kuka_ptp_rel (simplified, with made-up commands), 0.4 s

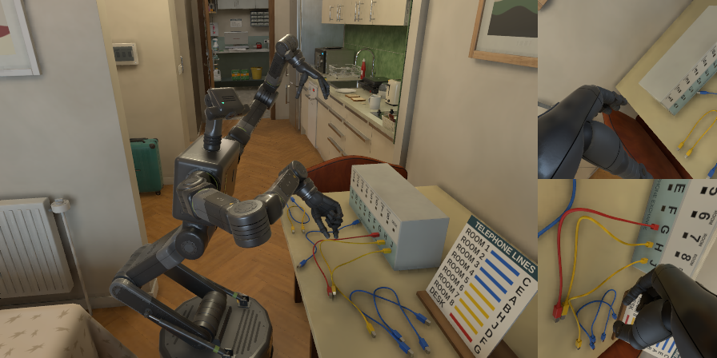R joints 112 48 -92 127 57 -93 5, 495 -229 940, 36 -72 -60, 65 65 -39, 13, tips 15 27 124, 15 67 125, 7 43 74, -10 40 66, -22 39 60. L joints 155 52 -83 87 101 -112 38, 399 298 1266, 0 0 -100, -100 0 0, 96, tips 15 12 123, 21 -106 124, 4 -106 125, -13 -107 122, -28 -104 102. Torso joints 178. Base. Camera 462 -1211 1557, -15 90 -40, 99 15 -2

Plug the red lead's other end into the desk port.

R: PTP_REL {A1 -6.07, A2 9.37, A3 3.04, A4 -0.16, A5 -3.72, A6 2.81, A7 18.83}
R: GRIP(13.7)
